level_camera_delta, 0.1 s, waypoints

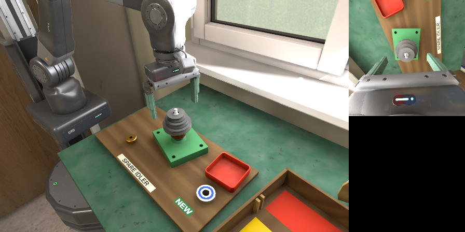R -29 329 478, -1 100 0, -87 -1 -49, 110. Camera 482, -5 60 79, 100 9 0

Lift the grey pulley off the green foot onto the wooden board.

R501506500500500499500
